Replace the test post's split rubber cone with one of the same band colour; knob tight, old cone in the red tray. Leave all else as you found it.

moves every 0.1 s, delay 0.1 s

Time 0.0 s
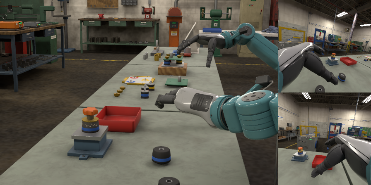C513 R549547597446566448416459536096t515488623i521606624m504606625e654563593 L526557457498550587592535482096t515512623i521394624m504394625e604525369

hold
B502496498
B508486494
B516474489
B523462484
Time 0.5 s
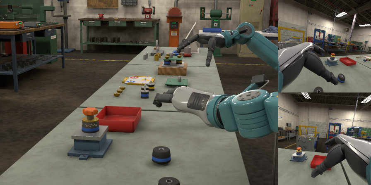C513 R549546601445566449417459537096t515488623i521606624m504606625e653563595 L524557461499550587592535481096t515512623i521394624m504394625e602525372

B527454480
B529451479
B528452480
B525457482
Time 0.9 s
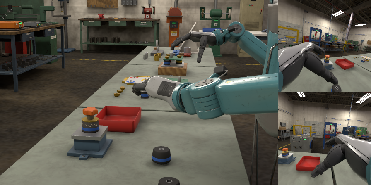C513 R545547629442566452419459542096t515488623i521606624m504606625e649563614 L512557490504550587591535476096t515512623i521394624m504394625e586525394

B520466485
B513477490
B505490496
hold
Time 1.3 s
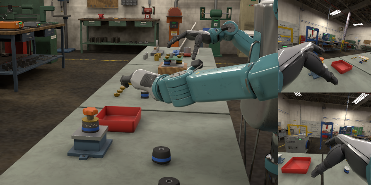C513 R544547647440566454421460545096t515488623i521606624m504606625e647563629 L505558510508550586590534472096t515512623i521394624m504394625e573525413

hold
hold
hold
hold
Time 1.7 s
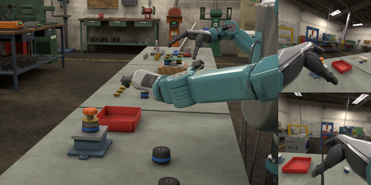C513 R544547645440566454421459545096t515488623i521606624m504606625e647563629 L506558508507550586590535472096t515512623i521394624m504394625e573525413

hold
hold
hold
hold
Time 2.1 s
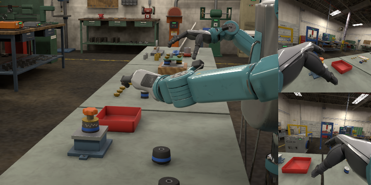C513 R544547646440566454421459545096t515488623i521606624m504606625e647563630 L506557509507550586590535472096t515512623i521394624m504394625e573525413

R500505500e504500504 L500505500e497501499
R500513500e509504507 L500513500e494504499
R499521500e510509508 L499521500e493510499
R499524500e509512506 L499524500e494514499
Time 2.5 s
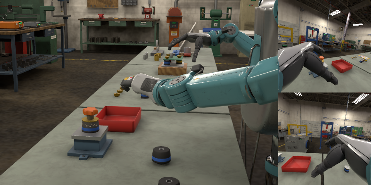C513 R544551646440566454421460545096t515488623i521606624m504606625e649564631 L506561509507550586590535472096t515512623i521394624m504394625e572526413

R500522500e507513505 L500522500e495514499
R501515500e506511506 L501516500e496511498
R501507500e505504506 Le497503498
Re503499503
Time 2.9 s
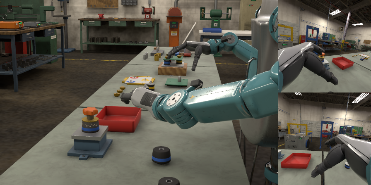C513 R544559646440566454421459545096t515488623i521606624m504606625e652569633 L506570509507550586590535472096t515512623i521394624m504394625e570531412

hold
hold
hold
R488503491499499499500t500502501i500498501m500498500 L495500505496496499500t500498501i500502501m500502500
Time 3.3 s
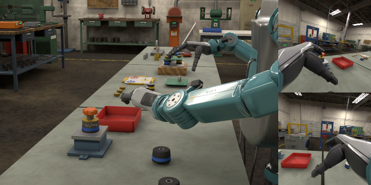C513 R544559646440566454421459545096t515488623i521606624m504606625e653569634 L506569509507550586590535472096t515512623i521394624m504394625e570531412

R476505480497498497500t500507501i500493501m500492500 L489499510492493498500t500493501i500507501m500508500
R468507473496498496500t500511501i500489501m500488500 L484498513489490497500t500489501i500511501m500512500
R465508471496498496500t500512500i500488500m500488500 L481497514487489497500t500487500i500512500m500512500
R464507470496498496500t500505501i500498500m500499500 L481497515486488497500t500495501i500502500m500501500
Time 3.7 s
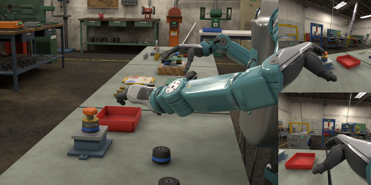C513 R534561637444566450418465545084t515497624i521596626m504597625e646571638 L500569513500560580593529479084t515503624i521404626m504403625e566530413

R463508469496497496500t500519501i500489501m500494500 L482497515486489497500t500481501i500511501m500506500
R463508469496497496500t500502500i500499500m500499500e456513497 L482498516486489497500t500498500i500501500m500501500
R463508469496498496500t501516499i500489500m500493500 L481498516486489497500t500484499i500511500m500507500
R463508469496498496500t500494499i500503499m500498500 L480498516486489496500t500506499i500497499m500501500
